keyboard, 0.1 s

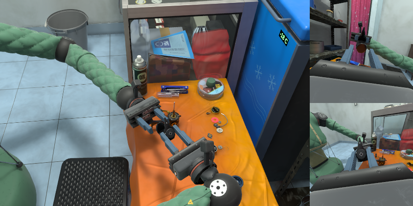R 41 633 500, -53 4 85, 84 -12 53, 30. L 8 668 562, 47 -31 -82, -84 12 -53, 46. Camera 1336, 0 72 70, 100 0 0

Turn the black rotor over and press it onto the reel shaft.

R> x30 L> d3 r1 s4 x4
